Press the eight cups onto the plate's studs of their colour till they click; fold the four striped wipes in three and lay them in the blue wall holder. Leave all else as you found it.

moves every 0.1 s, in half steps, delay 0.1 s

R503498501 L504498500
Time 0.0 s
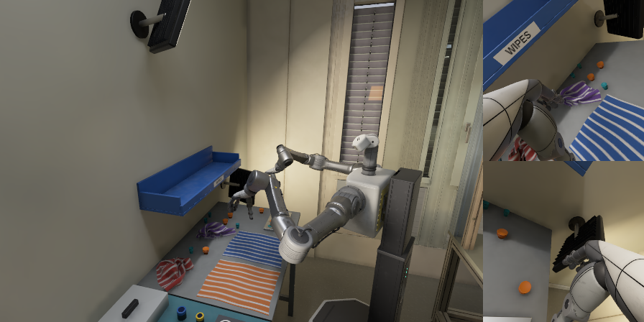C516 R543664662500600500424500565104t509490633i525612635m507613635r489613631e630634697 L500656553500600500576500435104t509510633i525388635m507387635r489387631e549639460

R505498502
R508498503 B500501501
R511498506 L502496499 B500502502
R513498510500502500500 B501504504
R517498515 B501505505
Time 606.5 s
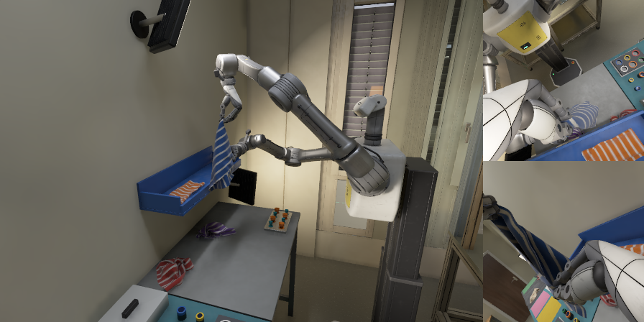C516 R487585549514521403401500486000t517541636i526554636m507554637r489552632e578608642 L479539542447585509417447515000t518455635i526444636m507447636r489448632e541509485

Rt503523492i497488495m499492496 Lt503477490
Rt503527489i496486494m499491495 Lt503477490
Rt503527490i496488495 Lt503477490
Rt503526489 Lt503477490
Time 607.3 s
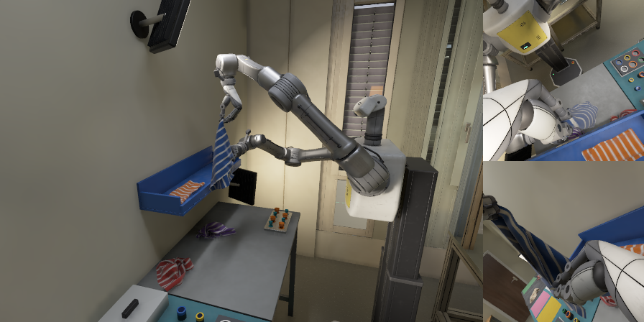C516 R487585549514521403401500486000t517543635i526552635m506552636r489552632e578608642 L479539542447585509417447515000t518455635i526444636m507447636r489448632e541509485

Rt503525490 Lt503477490
Rt503525490 Lt503477490
Rt503525490 Lt503477490
Rt503525490 Lt503477490
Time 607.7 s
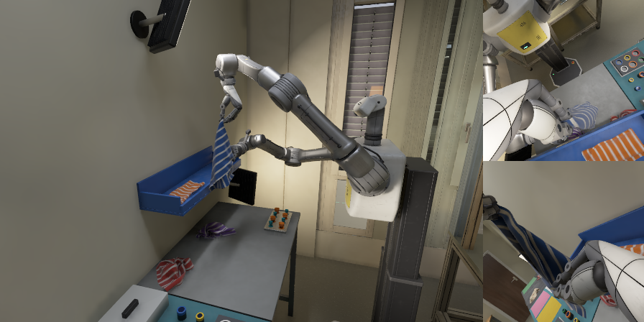C516 R487585549514521403401500486000t517543635i526552635m506552636r489552632e578608642 L479539542447585509417447515000t518455635i526444636m507447636r489448632e541509485

Rt503525490 Lt503477490
Rt503525490 Lt503477490
Rt503525490 Lt503477490
Rt503525490 Lt503477490
Rt503525490 Lt503477490
Rt503525490 Lt503477490
Rt503525490 Lt503477490
Rt503525490 Lt503477490
Rt503525490 Lt503477490
Rt503525490 Lt503477490
Rt503525490 Lt503477490
Rt503525490 Lt503477490
Rt503525490 Lt503477490
Rt503525490 Lt503477490
Rt503525490 Lt503477490
Rt503525490 Lt503477490
Rt503525490 Lt503477490
Rt503525490 Lt503477490
Rt503525490 Lt503477490
Rt503525490 Lt503477490
Rt503525490 Lt503477490
Rt503525490 Lt503477490
Rt503525490 Lt503477490
Rt503525490 Lt503477490
Rt503525490 Lt503477490
Rt503525490 Lt503477490
Rt503525490 Lt503477490
Rt503525490 Lt503477490
Rt503525490 Lt503477490
Rt503525490 Lt503477490
Rt503525490 Lt503477490
Rt503525490 Lt503477490
Rt503525490 Lt503477490
Rt503525490 Lt503477490
Rt503525490 Lt503477490
Rt503525490 Lt503477490
Rt503525490 Lt503477490
Rt503525490 Lt503477490
Rt503525490 Lt503477490
Rt503525490 Lt503477490
Rt503525490 Lt503477490
Rt503525490 Lt503477490
Rt503525490 Lt503477490
Rt503525490 Lt503477490
Rt503525490 Lt503477490
Rt503525490 Lt503477490
Rt503525490 Lt503477490
Rt503525490 Lt503477490
Rt503525490 Lt503477490
Rt503525490 Lt503477490
Rt503525490 Lt503477490
Rt503525490 Lt503477490
Rt503525490 Lt503477490
Rt503525490 Lt503477490
Rt503525490 Lt503477490
Rt503525490 Lt503477490
Rt503525490 Lt503477490
Rt503525490 Lt503477490
Rt503525490 Lt503477490
Rt503525490 Lt503477490
Rt503525490 Lt503477490
Rt503525490 Lt503477490
Rt503525490 Lt503477490
Rt503525490 Lt503477490
Rt503525490 Lt503477490
Rt503525490 Lt503477490
Rt503525490 Lt503477490
Rt503525490 Lt503477490
Rt503525490 Lt503477490
Rt503525490 Lt503477490
Rt503525490 Lt503477490
Rt503525490 Lt503477490
Rt503525490 Lt503477490
Rt503525490 Lt503477490
Rt503525490 Lt503477490
Rt503525490 Lt503477490
Rt503525490 Lt503477490
Rt503525490 Lt503477490
Rt503525490 Lt503477490
Rt503525490 Lt503477490
Rt503525490 Lt503477490
Rt503525490 Lt503477490
Rt503525490 Lt503477490
Rt503525490 Lt503477490
Rt503525490 Lt503477490
Rt503525490 Lt503477490
Rt503525490 Lt503477490
Rt503525490 Lt503477490
Rt503525490 Lt503477490
Rt503525490 Lt503477490
Rt503525490 Lt503477490
Rt503525490 Lt503477490
Rt503525490 Lt503477490
Rt503525490 Lt503477490
Rt503525490 Lt503477490
Rt503525490 Lt503477490
Rt503525490 Lt503477490
Rt503525490 Lt503477490
Rt503525490 Lt503477490
Rt503525490 Lt503477490
Rt503525490 Lt503477490
Rt503525490 Lt503477490
Rt503525490 Lt503477490
Rt503525490 Lt503477490
Rt503525490 Lt503477490
Rt503525490 Lt503477490
Rt503525490 Lt503477490
Rt503525490 Lt503477490
Rt503525490 Lt503477490
Rt503525490 Lt503477490
Rt503525490 Lt503477490
R504498499t503525490 L505500496499494498500t503477490
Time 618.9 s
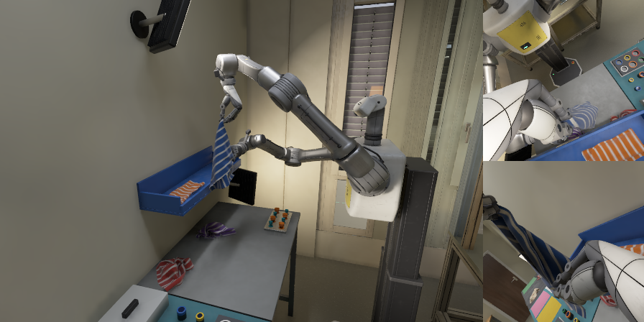C516 R487585549514521403401500486000t517543635i526552635m506552636r489552632e578608642 L479539542447585509417447515000t518455635i526444636m507447636r489448632e541509485

R508498499503500501500t503525490 L507500496499486496500t503477490
R511498501505502503500t503525490 L509500495500476494500t503477490
R514496504507502502500t503525490 L511500496499470492500t503477490
R515494506509502501500t503525490 L511500496499466492500t503477490
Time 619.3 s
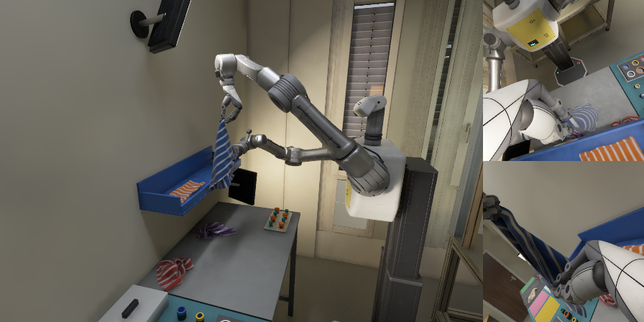C516 R488585549513523403401499487000t517543635i526552635m506552636r489552632e578608643 L480539542450586503414450504000t518455635i526444636m507447636r489448632e541509487

R515494508509502503500t503525490 L511502496499466492500t503477490
R516494509509504503500t503525490 L509502495502466493500t503477490e499510523
R518494511511504503500t503525490 L511502496502466493500t503477490
R518492511511504503500t503525490 L511500496502466493500t503477490
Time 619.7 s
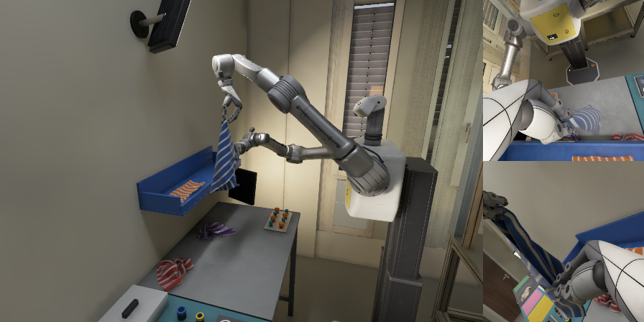C516 R491584551510529405401498489000t517543635i526552635m506552636r489552632e581605646 L482540541456589491413455483000t518455635i526444636m507447636r489448632e541510489

R519490513512504504500t503525490 L511502496502466493500t503477490
R517490513514504504500t503525490 L509502497504466492500t503477490
R516490516514504504500t503525490 L510502499504466492500t503477490
R516488516514502504500t503525490 L510502499504466492500t503477490
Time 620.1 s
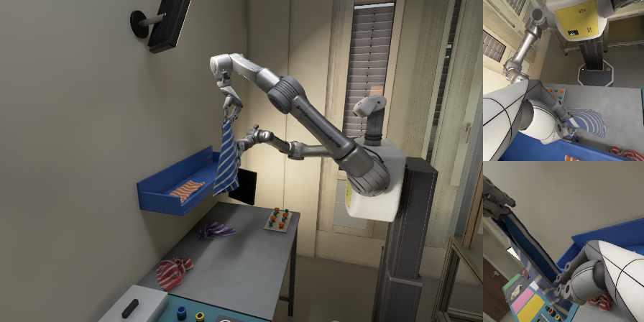C516 R494583555507538408400497492000t517543635i526552635m506552636r489552632e584601650 L484540541464592483417460461000t518455635i526444636m507447636r489448632e541511490

R516488518514502504500t503525490 L510502499504466492500t503477490e482516491
R516486518514504504500t503525490 L510500499508466491500t502477490e477516482
R516486518514504504500t503525490 L508500497509466491500t502477490
R516486518514504504500t503525490 L508500499511466490500t502477490
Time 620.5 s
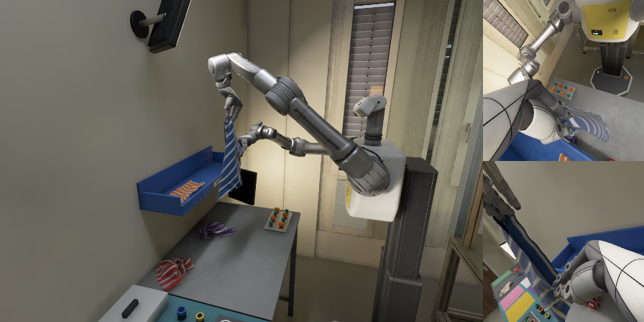C516 R496581560503547412400495494000t517543635i526552635m506552636r489552632e587596653 L486541542474594478427466440000t518455635i526444636m507447636r489448632e539512486

R517484520516504503500t503525490 L508500499513466489500t502477490e481514475
R518484522516504505500t503525490 L509500501513466489500t502477490e476518466
R514484523516504505500t503525490 L507500502513466489500t502477490e477518461
R514482523516504503500t503525490 L508500504514466491500t502477490
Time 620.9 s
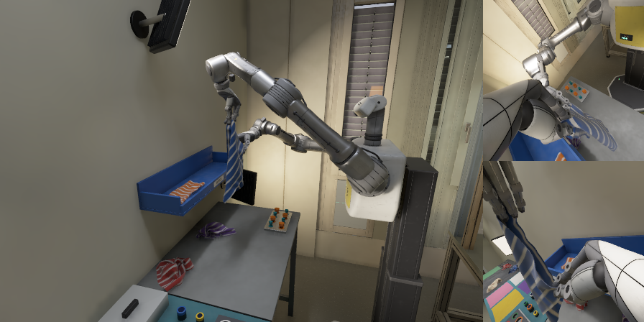C516 R499579565498556417400492496000t517543635i526552635m506552636r489552632e590591656 L487541543486597481442476422000t518455635i526444636m507447636r489448632e536513479

R515480525516504503500t503525490 L508500504516466491500t502477490e482516453
R515480527516506505500t503525490 L509498503516466492500t502477490e482520451
R515480527516506505500t503525490 L508498504517466494500t502477490e483520449
R515478525516504505500t503525490 L508498504515468495500t502477490e486518452
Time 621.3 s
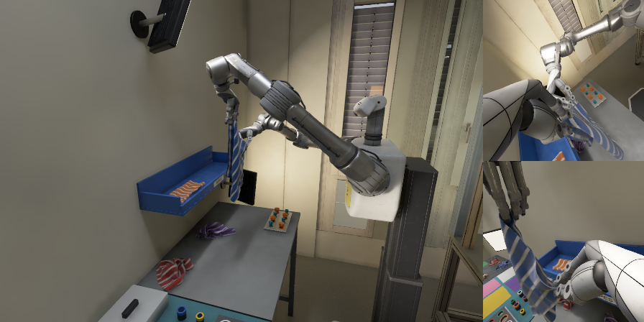C516 R501576571493565424401489499000t517543635i526552635m506552636r489552632e594585659 L489541545496599489463488408000t518454635i526444636m506447636r489448632e533515468

R513478527516504505500t503525490 L508496506516468497500t502477490e488518451
R512478530516504505500t503525490 L507498508516466497500t502477490
R512476530518506504500t503525490 L508498510516466499500t502477490
R513474532518506504500t503525490 L508498512515466499500t502477491
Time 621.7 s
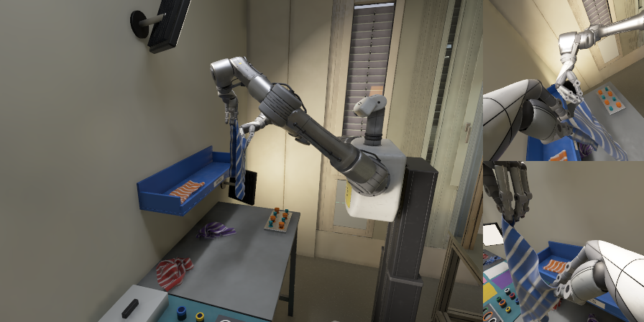C516 R503572577489573432401486501000t517544635i526552635m506552636r489552632e598579661 L490541547501600498486499401000t518454635i526444636m506447636r489448632e532517458

R513474532518506504500t503525490 L510498511513466500500t502477491
R513474532518504504500t503525490 L509498514511466501500t502478490
R511474532518504504500t503525490 L507498515511466501500t502478490e522480482
R509472535518506504500t503525490 L508496516511466503500t502478490
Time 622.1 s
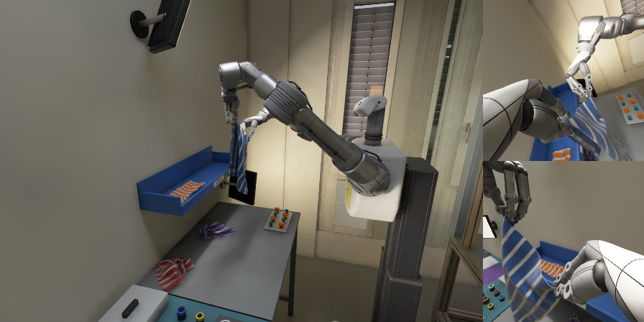C516 R505567585484581443402482503000t517544635i526552635m506552636r489552632e601573663 L491541551500600507510507401000t518454635i526444636m506447636r489448632e535515450

R509470535519506506500t503525490 L508496516510466505500t502478491
R511470532519506506500t503525490 L508496516510466505500t502478491
R511470532518506504500t503525490 L508496518509466503500t502478491
R509470535518506504500t503525490 L508498518510466505500t502477491e535464511
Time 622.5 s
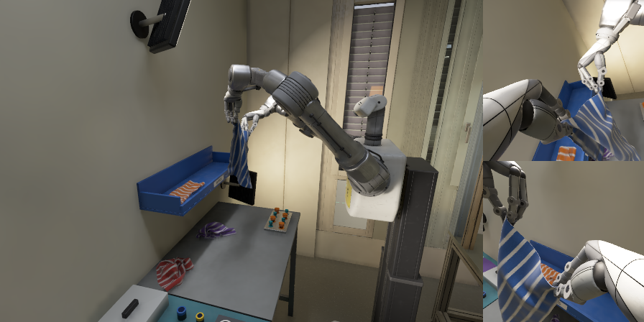C516 R507562593478586455403478505000t517544635i526552635m506552636r489552632e604567664 L491540555496599513534514407000t518454634i526444636m506447636r489448632e541509447

R508468535519506506500t503525490 L507498521508466506500t502477491
R508468535521506506500t503525490 L508496523508466506500t502478490
R508466535521506506500t503524490 L508496523509464508500t502478490
R508466535518506504500t503524490 L508496523509464508500t502478490
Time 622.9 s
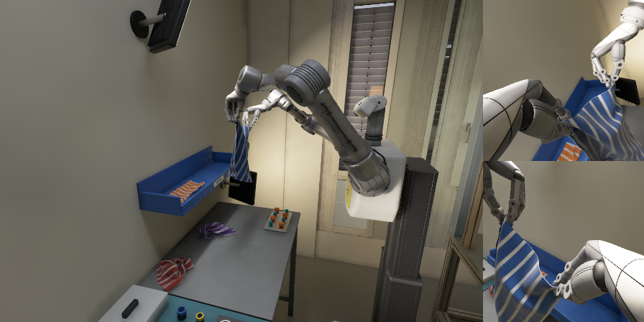C516 R508556602473591468404473505000t517544635i526552635m506552636r489552632e607562664 L492540560489598518555521419000t518454635i526444636m506447636r489448632e549501450

R508464535519506506500t503524490e510476499 L508496523507466508500t502478491
R508464535521506506500t503524490e508474497 L508496525507466508500t502478491e532472544
R506462536521506506500t503524490e505476496 L508496525507466508500t502478491e516484541
R503462535521506506500t503524490 L506498525507466508500t502478491e506494544
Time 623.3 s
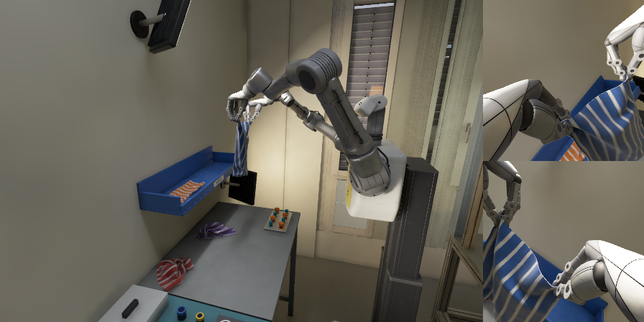C516 R509549610468593482405469505000t517544635i526552635m506552636r489552632e610557664 L493539566480596519572528436000t518454634i526444636m506448636r489448632e559493457

R503462533521508506500t503524490 L504496526506466511500t502478491e501498548
R503464528518506504500t503524490 L506496525506468511500t502478491e497502547
R504466526516506505500t503524490 L508494523505472509500t502478491e501500546
R506474519514504504500t503524490 L508496516504478505500t502478491
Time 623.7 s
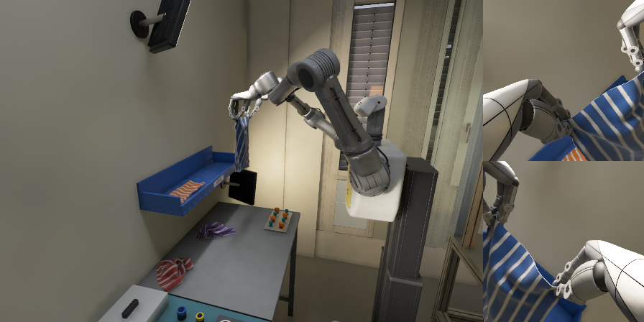C516 R508542618464593495407465505000t517544635i526552635m506552636r489552632e611553663 L493539572469594516583535455000t518454634i526444636m506447636r489448632e560492465

R506480511509504503500t503524490 L506496511501484504500t502478491
R503488503t503524490 L503498503501492504500t502478491
R501494497503500501500t503524490 Lt502478491
Rt503524490 Lt502478491
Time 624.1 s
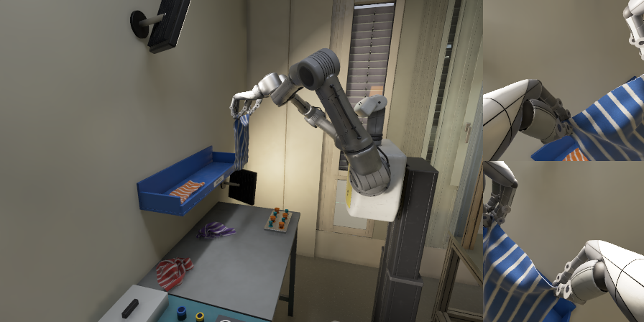C516 R509538622463593501407463505000t517544635i526552635m506552636r489552632e611551663 L494538575465593515585538464000t518454634i526444636m506447636r489448632e562491472

Rt503524490 Lt502478491
Rt503524490 Lt502478491
Rt503524490 Lt502478491
Rt503524490 Lt502478491
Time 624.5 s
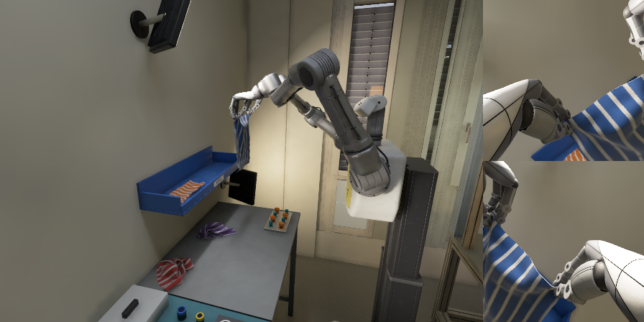C516 R509539621462593502407462505000t517544635i526552635m506552636r489552632e611551663 L493539574465593515585538464000t518454635i526444636m506447636r489448632e562491471

Rt503524490 Lt502478491
Rt503524490 Lt502478491
Rt503524490 Lt502478491
Rt503524490 Lt502478491
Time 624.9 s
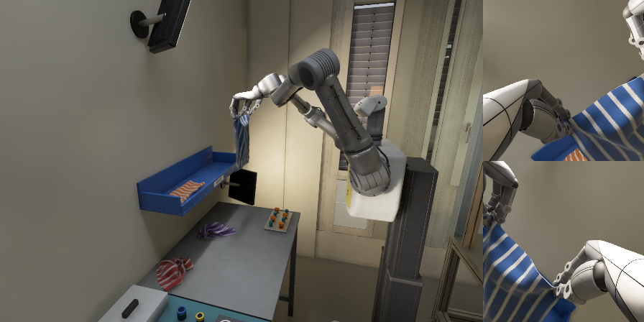C516 R509539622462593502407462505000t517544635i526552635m506552636r489552632e611551663 L494539574465593515585538464000t518454635i526444636m506447636r489448632e562491471

Rt503524490 Lt502478491
Rt503524490 Lt502478491
Rt503524490 Lt502478491
Rt503524490 Lt502478491
